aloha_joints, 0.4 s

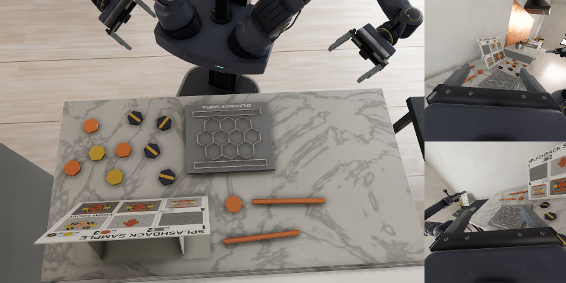R joints 25 -8 -6 134 68 80 70, 325 -149 294, 41 91 -7, 82 -40 -41, 110. L joints -31 -53 -68 103 22 73 91, 257 454 318, 80 -60 -7, -59 -80 5, 110. Torso joints 537. Base. Camera 900 267 1091, -36 -11 -93, -32 95 1
[-0.534, -0.922, -1.194, 1.801, 0.387, 1.273, 1.583, 1.00, 0.441, -0.132, -0.108, 2.346, 1.193, 1.403, 1.218, 1.00, 0.537, 0.000, 0.000, 0.000]

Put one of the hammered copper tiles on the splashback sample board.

[-0.530, -0.921, -1.189, 1.806, 0.388, 1.270, 1.584, 1.00, 0.444, -0.129, -0.112, 2.343, 1.190, 1.409, 1.217, 1.00, 0.537, -0.005, 0.040, -0.026]
